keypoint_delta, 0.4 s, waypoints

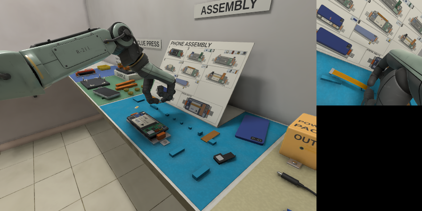R -1 248 542, 0 100 0, 95 -1 30, 0, tips 22 42 129, 25 68 131, 8 53 77, -14 51 69. Camera 301, -2 43 90, 100 4 0

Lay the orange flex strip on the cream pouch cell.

R485498418496499494501500505t501507497i501494497m500500500r500501499
